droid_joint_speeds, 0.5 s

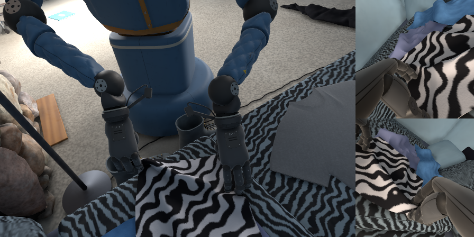R joints 83 -10 -101 54 -155 49 -109, 646 138 348, 0 0 -100, 93 37 0, 1, tips 16 36 125, 24 54 125, 6 53 127, -13 48 121. L joints 30 37 -24 91 6 -53 53, 615 376 313, 0 0 -100, -93 -36 0, 81, tips 17 4 123, 28 -90 125, 6 -98 124, -16 -89 121. Torso joints 16. Camera 923 374 826, -67 -24 -70, -22 97 -12

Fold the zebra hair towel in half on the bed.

[0.00, 0.00, 0.00, 0.00, 0.00, 0.00, 0.00, 1.00, 0.000, 0.000, 0.000, 0.000, 0.000, 0.000, 0.000, 0.000, 0.000, 0.000, 0.000, 0.000, -0.10, 0.07, 0.05, 0.23, 0.01, -0.13, 0.03, 0.28, 0.000, -0.010, 0.001, 0.000, 0.002, 0.001, 0.000, 0.011, -0.001, 0.000, 0.000, 0.000, 0.000]
